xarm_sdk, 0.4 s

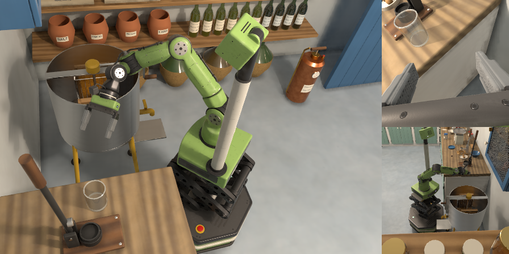R 351 395 980, -16 81 -57, 99 15 -6, 91. Camera -243 982 2001, 24 -60 -77, -87 -48 11
arm.set_servo_cartesian([350.9, 395.0, 979.6, -173.7, -55.0, 93.6])
arm.set_gripper_position(825)

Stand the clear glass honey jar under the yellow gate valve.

arm.set_servo_cartesian([292.2, 461.0, 975.8, -177.1, -60.3, 112.3])
